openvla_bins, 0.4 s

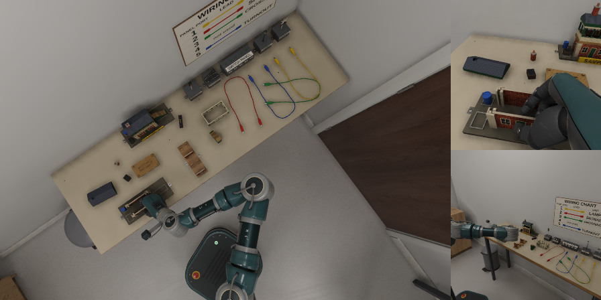R -329 235 1206, -50 29 81, -44 -90 5, 6, tips 15 32 125, 15 62 126, 7 44 70, -10 41 63, -21 39 57. Base. Camera 1277, 0 -10 -99

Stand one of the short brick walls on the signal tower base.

128 128 121 128 128 128 23 128 126 128 128 130 128 127 128 130 128 128 130 128 128 129 128 128 128
